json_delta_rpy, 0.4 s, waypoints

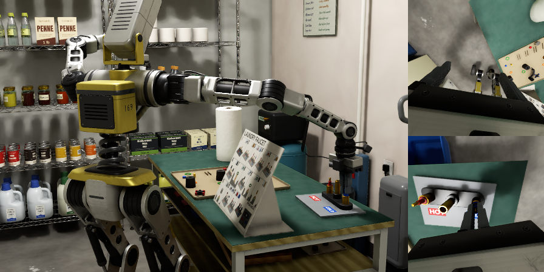R 274 -726 77, 6 -4 -100, -57 -82 0, 8. L 511 264 410, 0 0 -100, 2 -100 0, 110. Base. Camera -1358 -988 581, 88 43 -19, 44 -90 -2

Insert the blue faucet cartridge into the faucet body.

{"right": {"position": {"x": 0.1, "y": -0.6, "z": -20.0}, "rotation": {"roll": -0.1, "pitch": 0.1, "yaw": 0.0}, "grip": 0.00}, "left": {"position": {"x": 0.1, "y": -0.2, "z": -0.2}}, "base": {"forward": 0.1, "left": 0.0, "turn_left": 0.0}}
